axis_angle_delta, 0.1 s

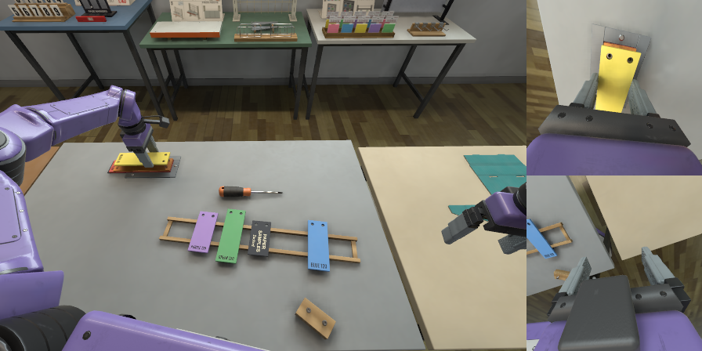R 380 -360 1019, 0 0 -100, 0 -100 0, 94. L 577 488 873, 0 0 -100, -98 -21 0, 54. Base. Camera 124 14 1449, 61 12 -79, 19 -98 0

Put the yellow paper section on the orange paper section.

right position: 0.0 0.0 0.0
left position: 0.0 0.0 -0.9; gripper: 4.4
